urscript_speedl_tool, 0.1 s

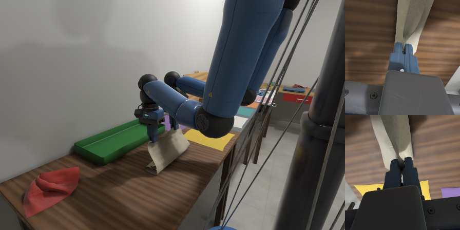R 25 331 808, 9 99 -6, -84 11 54, 8. L -65 332 669, 9 99 -6, 84 -11 -53, 3. Base. Camera 456, 1 32 95, 100 -4 0

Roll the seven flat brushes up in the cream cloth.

speedl(in_tool([-0.007, 0.056, 0.039, 0.18, 0.02, -0.01]), a=5) # right
rq_move(234) # right
speedl(in_tool([-0.001, -0.063, 0.036, -0.16, -0.01, -0.03]), a=5) # left
rq_move(242) # left
set_base([0.000, 0.000, 0.00])
